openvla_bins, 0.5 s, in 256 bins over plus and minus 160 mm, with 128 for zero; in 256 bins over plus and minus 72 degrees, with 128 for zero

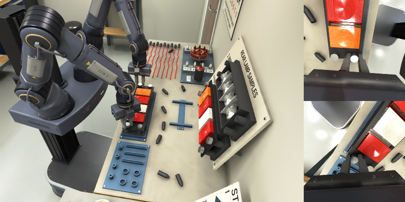R -106 101 932, -2 74 67, 85 -34 40, 21. L -62 -88 1141, -2 74 67, -98 -13 12, 21. Base. Camera 773, 2 -74 -67

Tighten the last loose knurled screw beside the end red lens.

128 128 128 126 206 199 0 128 128 128 126 206 199 0 128 128 128
